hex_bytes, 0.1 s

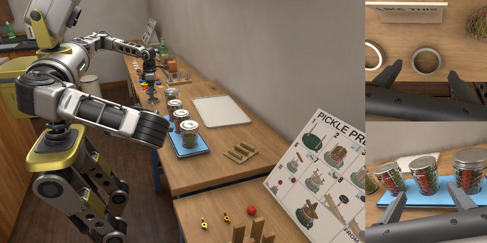R -87 478 807, 83 26 49, 50 1 -86, 82. L -183 497 1183, -1 100 0, 7 0 -100, 92. Base. Camera 1413, -2 50 87, 100 3 0

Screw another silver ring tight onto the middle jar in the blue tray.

7FE7FE813800800800412800800800800800800299800800800
